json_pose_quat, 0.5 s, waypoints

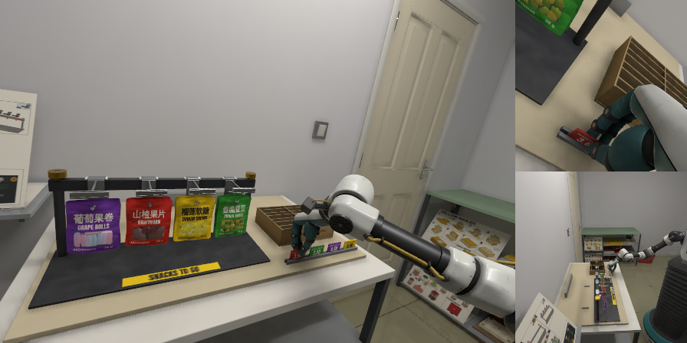R 481 -508 897, 0 0 -100, 82 -57 0, 0, tips 15 40 124, 24 53 126, 6 53 125, -10 40 60, -21 40 54. Base. Camera 356 63 1230, 44 -87 -24, -87 -48 14
{"arm": {"position": [0.481, -0.508, 0.897], "rotation": [0.001, 0.885, 0.466, 0.000], "gripper": 0.000, "thumb": [0.015, 0.040, 0.124], "index": [0.024, 0.053, 0.126], "middle": [0.006, 0.053, 0.125], "ring": [-0.010, 0.040, 0.060], "little": [-0.021, 0.040, 0.054]}, "base": [0.000, 0.000, 0.000]}

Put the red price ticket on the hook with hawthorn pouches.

{"arm": {"position": [0.486, -0.492, 0.930], "rotation": [0.008, 0.884, 0.468, -0.003], "thumb": [0.017, 0.057, 0.118], "index": [0.022, 0.044, 0.122], "middle": [0.005, 0.046, 0.121], "ring": [-0.010, 0.041, 0.057], "little": [-0.021, 0.042, 0.051]}}
